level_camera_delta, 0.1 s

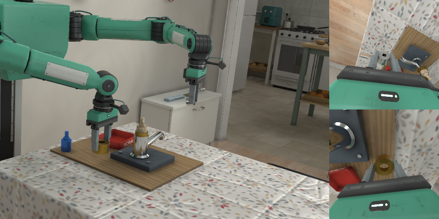R -160 520 1409, 0 100 1, -48 0 -88, 54. L 146 394 1639, 0 100 0, -35 1 -94, 33. Base. Camera 595, 3 26 97, 100 -10 0

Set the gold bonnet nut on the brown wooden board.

R500531499500500500490 L500500500500500500467
